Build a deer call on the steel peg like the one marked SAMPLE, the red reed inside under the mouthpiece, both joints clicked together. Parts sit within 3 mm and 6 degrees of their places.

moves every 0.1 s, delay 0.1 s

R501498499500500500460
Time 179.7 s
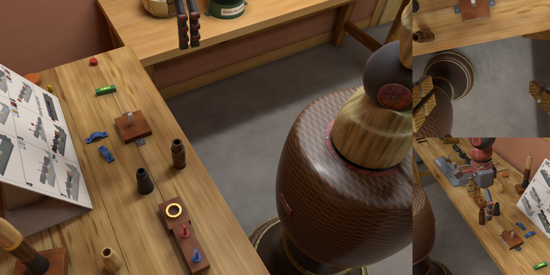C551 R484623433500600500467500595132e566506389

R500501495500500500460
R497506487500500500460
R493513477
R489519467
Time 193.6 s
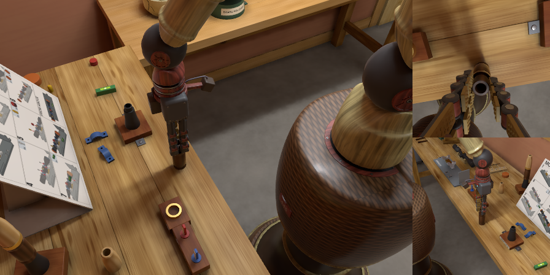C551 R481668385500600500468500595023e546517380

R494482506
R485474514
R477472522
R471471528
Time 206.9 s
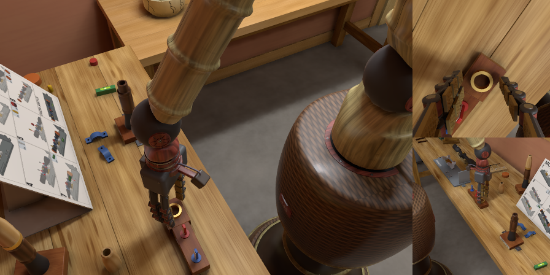C551 R480679347500600500544500590055e537524363

R502504501
hold
hold
R501499501500500500479
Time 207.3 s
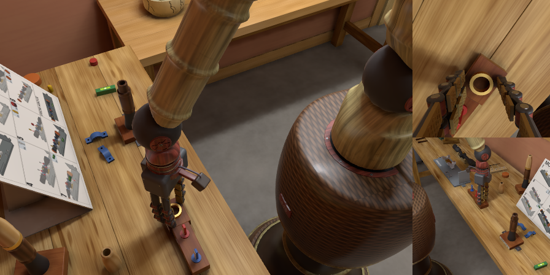C551 R481681348500600500544500590049e536524362

hold
hold
hold
hold
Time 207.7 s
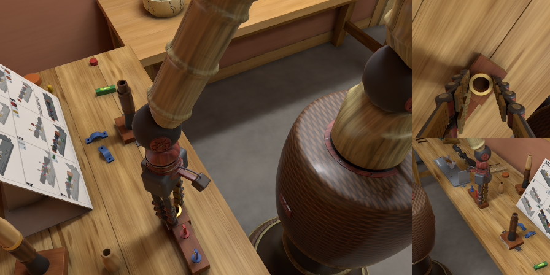C551 R481681348500600500544500590034e536525362

hold
hold
hold
R498489505
R495480511
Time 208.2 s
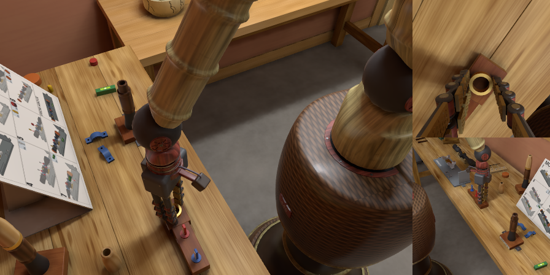C551 R481681348501600500544500590034e537524363

R489472524
R485471537
R480469545
R478470547
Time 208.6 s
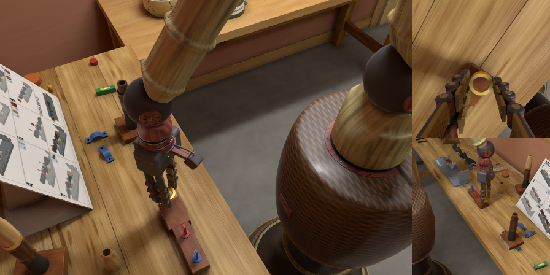C551 R475670359500600499544501590034e541519370

R478470547
R478470547
R479471547
R479471547
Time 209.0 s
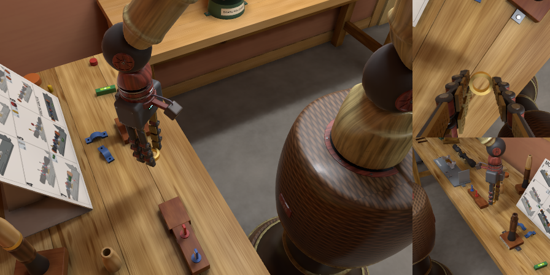C551 R465658378500600499544501590034e541517378

R479470547
R479470547
R479470546
R479471545
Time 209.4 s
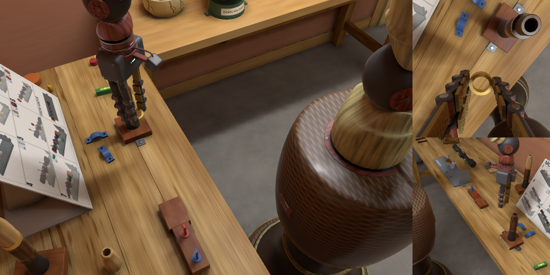C551 R456646397501600499544501590034e540516385

R480478543
R483487538
R490500524
R496508510
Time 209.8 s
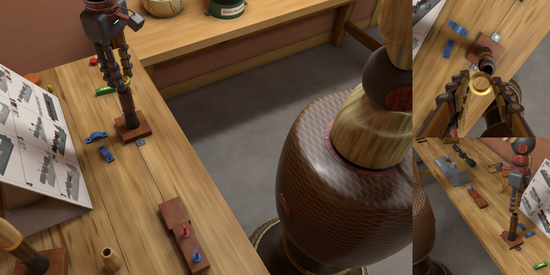C551 R448639415501600499544500590034e535519391

R500508501
hold
R501498499
hold
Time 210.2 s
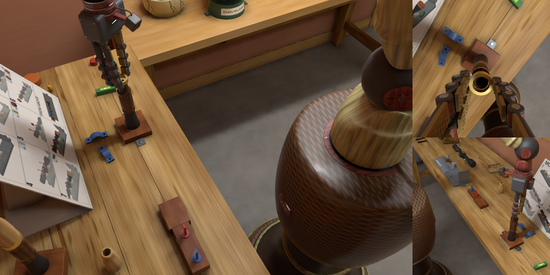C551 R447642416500600500544500590034e534520392

hold
hold
R502498498
hold
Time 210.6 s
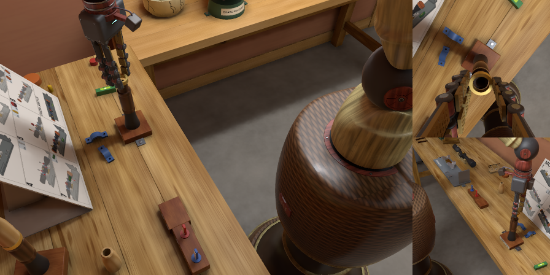C551 R447642416500600500544500590034e534520392

hold
R502498499
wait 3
R502499499
R502501499
